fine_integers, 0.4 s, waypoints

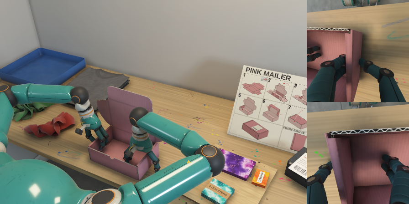R 458 -119 16, 1 2 -100, 4 100 2, 113, tips 0 -65 145, 12 65 146, -12 65 147. L 466 88 31, -1 -25 -97, 4 97 -25, 6, tips 0 10 144, 12 -14 145, -12 -14 145. Base. Camera -320 -630 954, 71 41 -57, 47 -88 -4
45799,-11938,1631,552,31360,368,11299,0,-6513,14525,1151,6496,14636,-1152,6495,14650,46641,8822,3127,-596,-31146,3914,632,0,977,14407,1151,-1363,14528,-1151,-1367,14505,0,0,0

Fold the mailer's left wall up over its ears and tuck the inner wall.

45781,-12099,532,551,31466,-65,9770,0,-5961,14647,1152,5798,14813,-1152,5700,14835,46710,8737,2543,-598,-31107,3895,429,0,850,14396,1151,-1203,14481,-1152,-1207,14459,-4,1,0
